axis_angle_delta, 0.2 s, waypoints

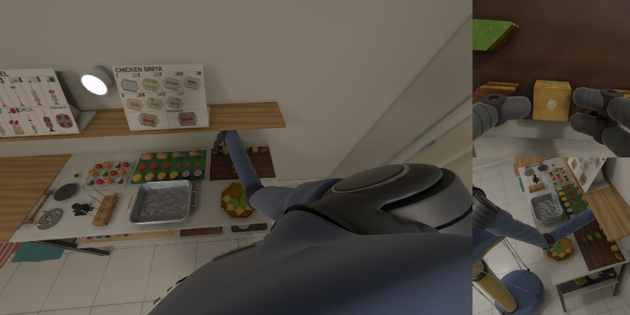R 861 -353 34, 0 0 -100, 43 90 0, 43, tips 0 -33 159, 15 32 160, -15 32 160. Base. Head -29 52. Camera 124 -42 949, 54 -30 -79, -48 -88 0

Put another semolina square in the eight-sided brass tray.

position: 0.0 0.0 0.0; gripper: 3.3; thumb: 0.0 0.6 0.0; index: 0.0 -0.5 0.0; middle: 0.0 -0.5 0.0
base: 0.0 0.0 0.0
head: 0.1 0.0
